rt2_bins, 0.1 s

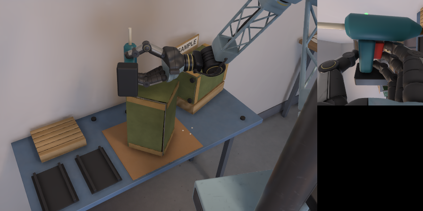R 573 350 456, 6 100 -1, -9 0 -100, 54, tips 0 -39 175, 30 39 178, 0 39 178, -30 17 178. Base. Camera -243 426 986, 74 -16 -65, -19 -98 3

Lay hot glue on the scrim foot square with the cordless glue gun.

0 128 127 125 128 128 128 189 128 128 128 128 128 128 128 128 128 128 128 128 128 128 128
